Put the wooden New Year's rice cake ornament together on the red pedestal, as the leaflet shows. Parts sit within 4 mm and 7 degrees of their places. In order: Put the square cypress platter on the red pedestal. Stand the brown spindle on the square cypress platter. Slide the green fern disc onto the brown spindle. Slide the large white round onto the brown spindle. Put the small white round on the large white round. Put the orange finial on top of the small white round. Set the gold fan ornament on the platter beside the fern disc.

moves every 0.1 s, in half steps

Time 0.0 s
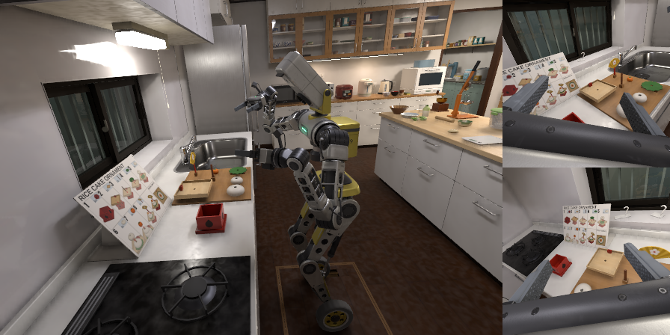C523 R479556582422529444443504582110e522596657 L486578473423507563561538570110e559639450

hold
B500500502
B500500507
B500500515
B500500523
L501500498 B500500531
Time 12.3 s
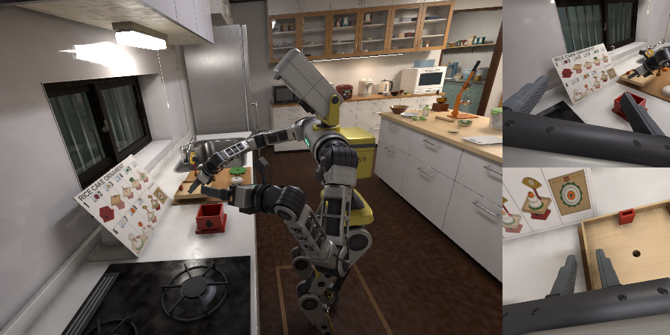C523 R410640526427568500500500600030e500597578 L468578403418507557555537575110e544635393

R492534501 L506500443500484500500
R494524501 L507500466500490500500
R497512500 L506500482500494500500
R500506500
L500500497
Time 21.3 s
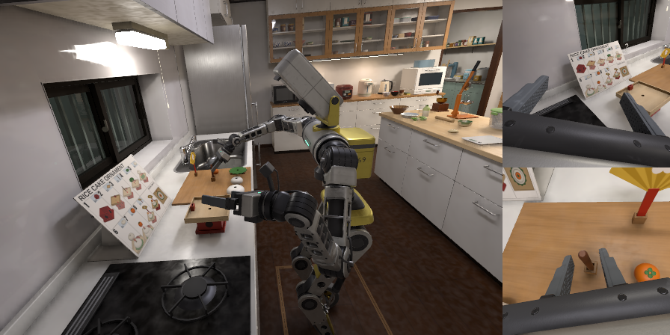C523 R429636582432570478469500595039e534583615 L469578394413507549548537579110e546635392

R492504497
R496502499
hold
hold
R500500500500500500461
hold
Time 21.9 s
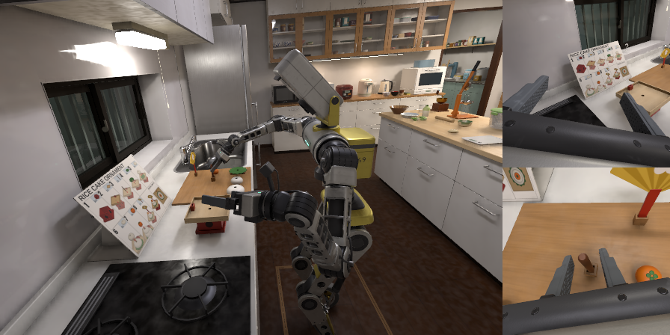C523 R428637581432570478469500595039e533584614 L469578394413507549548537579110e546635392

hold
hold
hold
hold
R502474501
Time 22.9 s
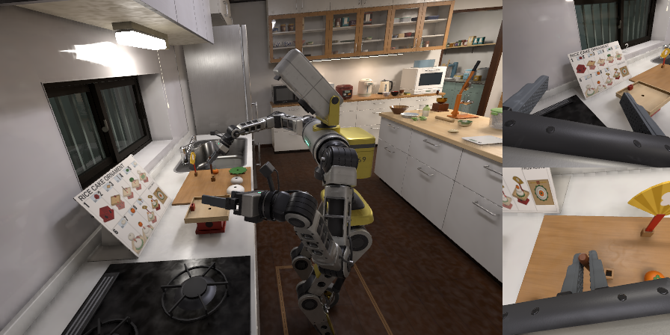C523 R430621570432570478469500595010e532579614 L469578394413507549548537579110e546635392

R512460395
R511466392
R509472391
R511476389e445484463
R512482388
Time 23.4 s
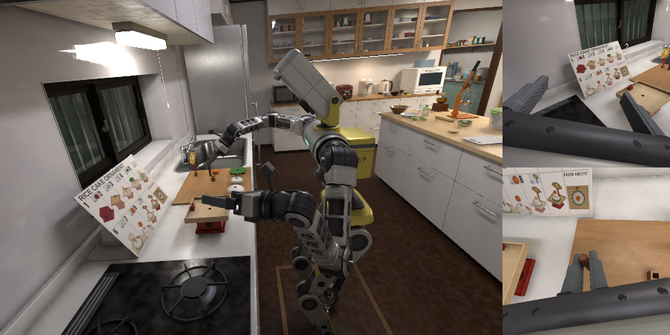C523 R433613541432570478469500595010e521576607 L469578394413507549548537579110e546635392

R512488388 L500500500
R512494388
R512498388500498500500
R512502388e439496427
R512504388e442492419
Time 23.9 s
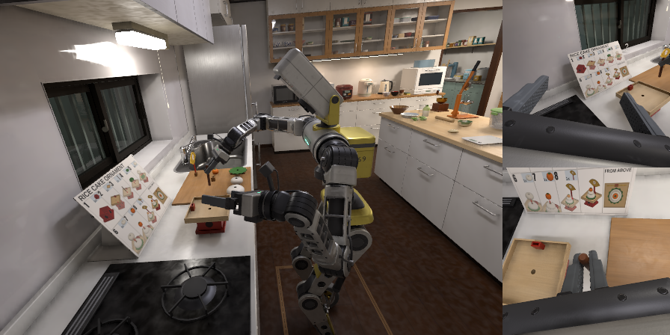C523 R437612511432570478469500595010e505575591 L469578394413507549548537579110e546635392

R512506388e448496415
R511506389e452502409
R511504392e459502406
R512506398e468500411
R511506417
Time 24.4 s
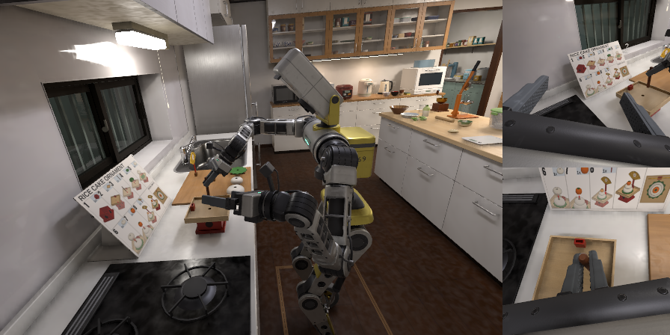C523 R440613482432570478469499595010e493574567 L469578394413507549548537579110e546635392

R507502439
R504500461
R502502480
R501500491
hold
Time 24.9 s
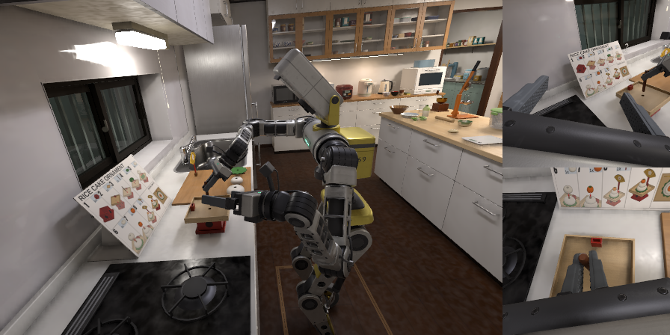C523 R441614475432570478469500595010e491575558 L469578394413507549548537579110e546635392

R500500500
hold
R499504502
R500514500
R500528500
R500534500
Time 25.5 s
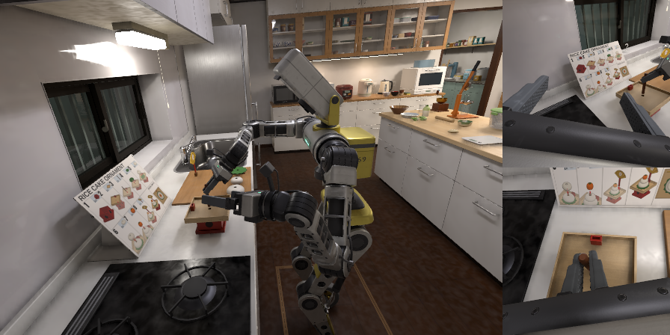C523 R441618475432570478469500595010e491576558 L469578394413507549548537579110e546635392

R502534501
R502530501
R500524500
R500516500
R500510500
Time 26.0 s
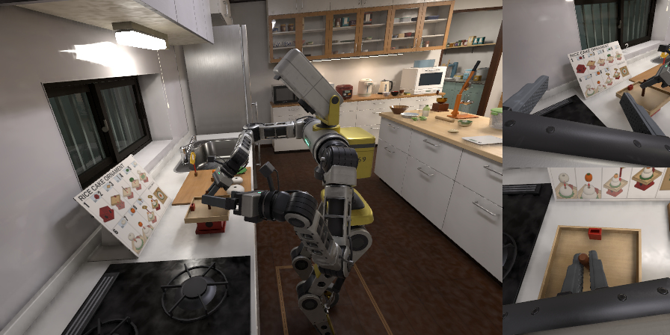C523 R441624475432570478469500595010e491581558 L469578394413507549548537579110e546635392

hold
R499500502500502500500
R500500500
R500500500
R500500500500500500521
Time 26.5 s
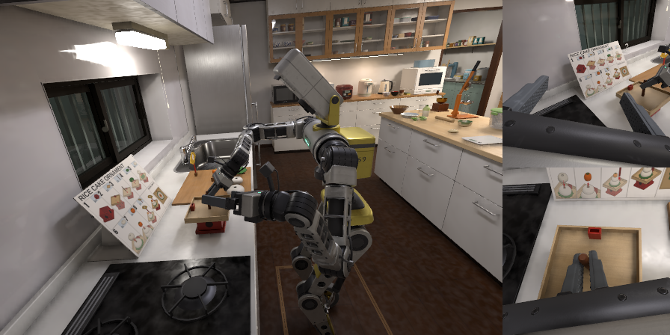C523 R441624475432570478469500595015e491581558 L469578394413507549548537579110e546635392

hold
hold
hold
hold
hold
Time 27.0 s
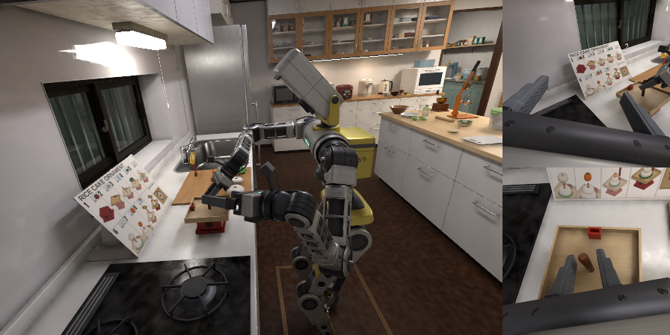C523 R441624475432570478469500595031e491581558 L469578394413507549548537579110e546635392

R519480508
R539464521500500500508
R545464547e509474553
R542478575501500498516e521480574
R533494595e530492595
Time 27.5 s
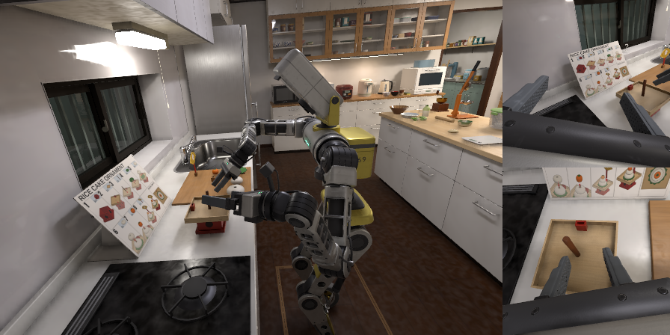C523 R450618487432570478469500595049e494576568 L469578394413507549548537579110e546635392

R526508605500502500509e541504601
R521512608500502500500e551504601
R521514608501502498510e561506600
R521512608e570502595
R523512608501502498509e579500592
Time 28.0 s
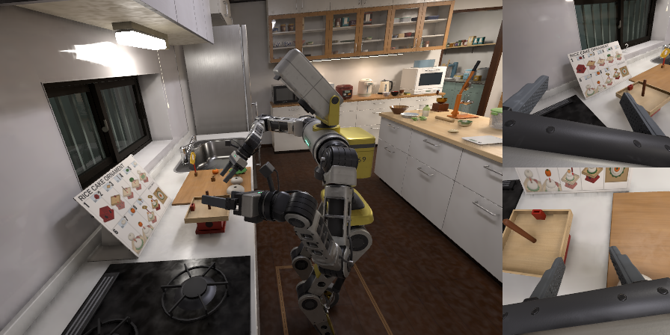C523 R456620516432570479471499596077e508577595 L469578394413507550548537579110e546635392

R522512607
R519512607501502498508
R521514608
R522514607500500500507
R522516607498500499500
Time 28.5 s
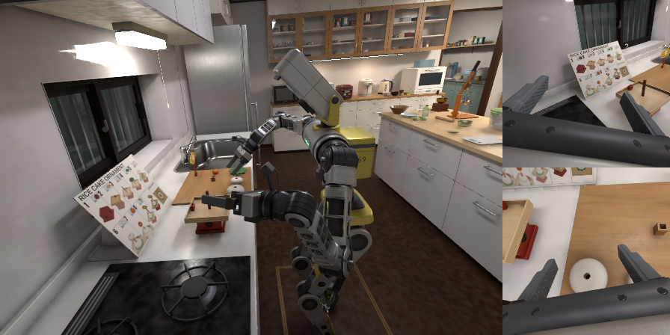C523 R461624545432570480471500596092e534579615 L469578394413507550548537579110e546635392

R519516607498502499506
R519518607
R522520607501502498505
R522520607
R520520606501502498504
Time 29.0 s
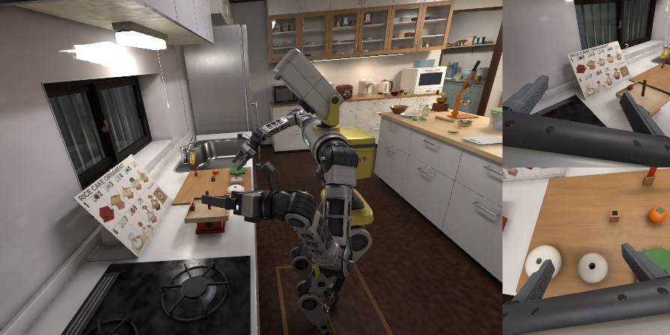C523 R466629574432571480473500596107e562578622 L469578394413507549548537579110e546635392

R520524606
R520526606e558498498
R520526603e548500495
R519524597502502501503e537500497
R516522583e524498498
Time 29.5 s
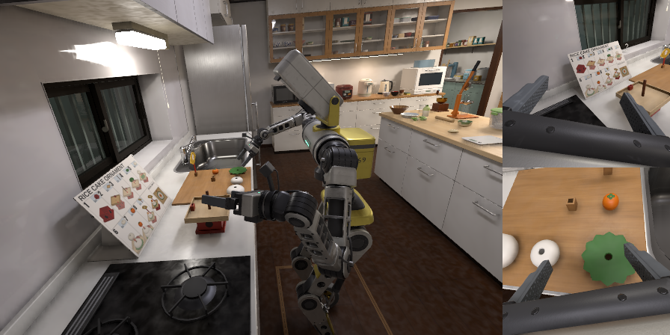C523 R471635601432571482474500597110e577577621 L469578394413507549548537579110e546635391

R513520564e513500499
R508514543e506500499
R504508525e502502501
Re502502501
R500500503
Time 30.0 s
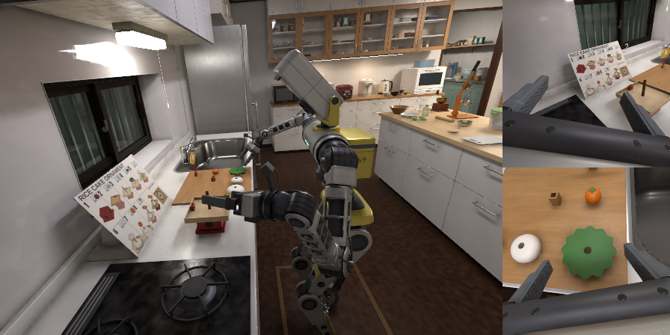C523 R472638609432571482474500597110e579577621 L469578394413507549548537579110e546635392

hold
hold
R488516496
R476532492
R467542491
R469540492
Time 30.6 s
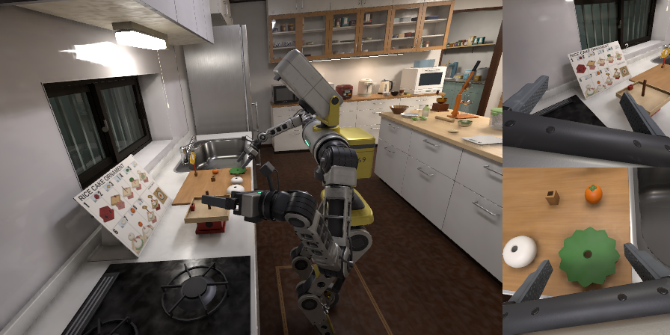C523 R469642608432571482474500597110e573578621 L469578394413507549548537579110e546635392

R475532494
R485524497
R491516499
R496508499
hold
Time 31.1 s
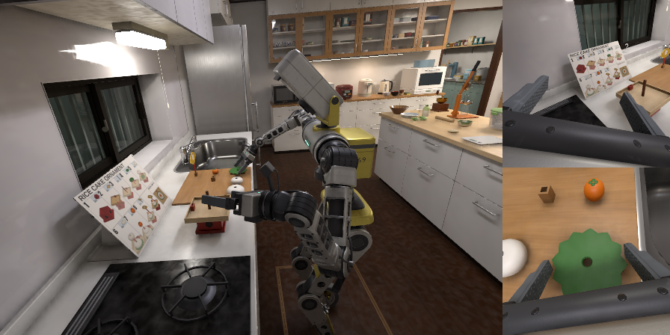C523 R464649607432571482474500597110e566579622 L469578394413507549548537579110e546635392

R500500500
R500500500498500499460
R500500500498500499460
R500500500500500500460
R498500499500500500490
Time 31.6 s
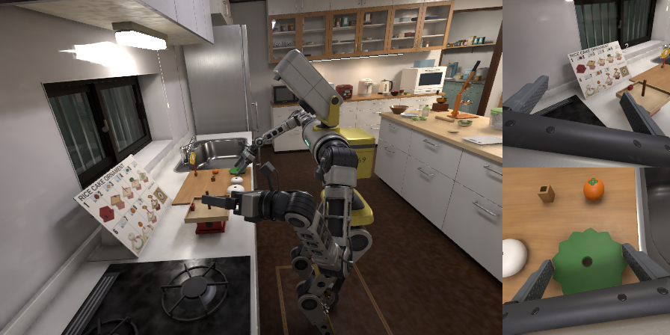C523 R464650607432571482474500597105e566579622 L469578394413507549548537579110e546635392

R500500500500500500490
R500500500500500500490
hold
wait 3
R499472494
R498444486
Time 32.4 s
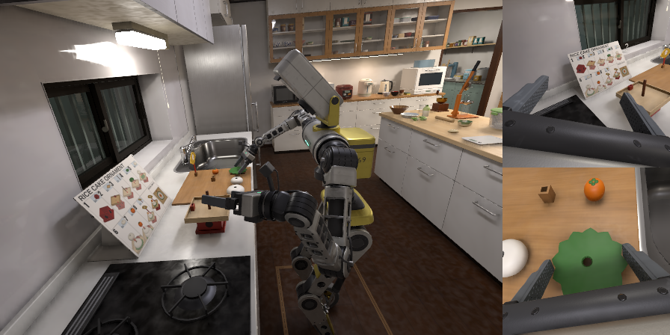C523 R464648606432571481474500597105e567579622 L469578394413507549548537579110e546635392

R494428464
R489428440
R484426427
R484428422
R484430419500500500500
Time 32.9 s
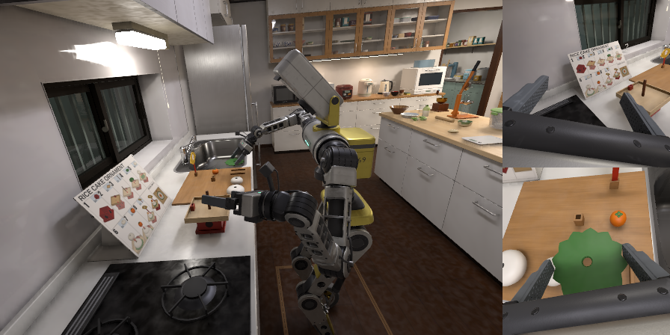C523 R461628591432571482474500597105e567578622 L469578394413507549548537579110e546635392

R484434417
R484440412
R484448409e437490494
R482454406e427482492 Le500496503
R481460403e420478484
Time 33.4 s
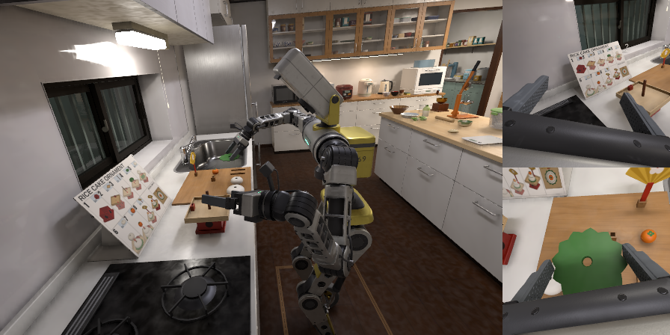C523 R457613567432571482474500597105e552576621 L469578394413507549548537579110e546635392

R481468400e414484480
R480476397e406484469
R482484396
R480490397
R480496397
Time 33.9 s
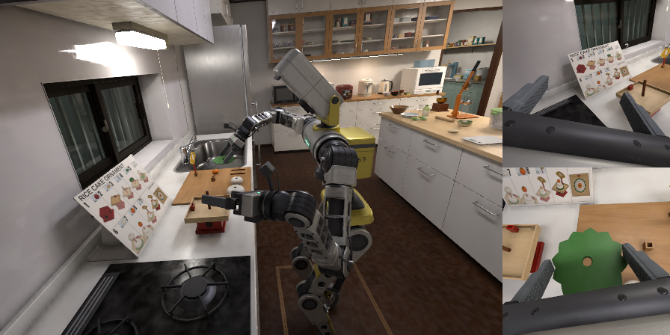C523 R452607540432571482474500597105e527572611 L469578394413507549548537579110e546635392

R480500394e409486435
R480504394e413488425
R482504396e421490421
R482504396e429492417
R480504397
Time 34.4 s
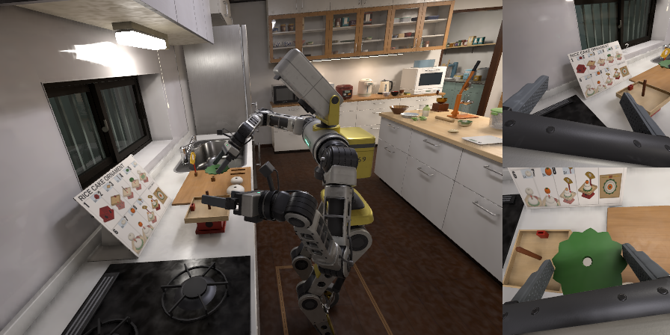C523 R448608512432571482474500597105e505569591 L469578394413507549548537579110e546635392

R482504396
R482504396
R482504398
R482502406e471494410
R486502423
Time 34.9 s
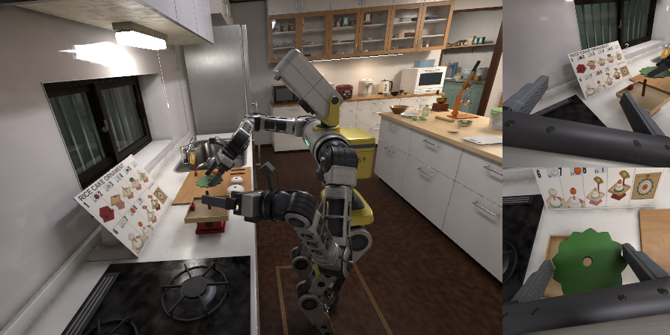C523 R443609484432572482474500597105e493569565 L469578394413507549548537579110e546635392

R489500443
R493502465
R497500480
R499500492
hold
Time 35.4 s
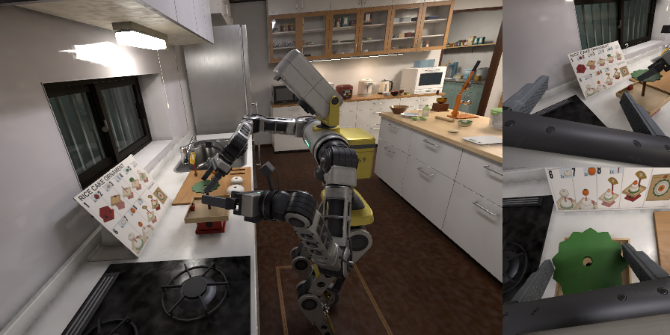C523 R441609475432571482474500597105e492569556 L469578394413507549548537579110e546635392

hold
hold
R502520501499500502500
R503542500
R502556501499500502500
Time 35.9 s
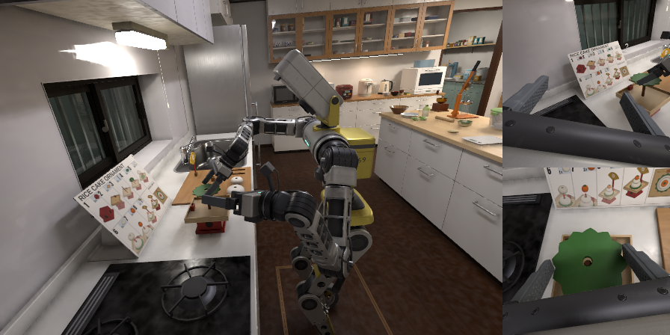C523 R441615475432571482474500597105e491571556 L469578394413507549548537579110e546635392

R501562498
R500566500
R500564500
R500556500
R502546501
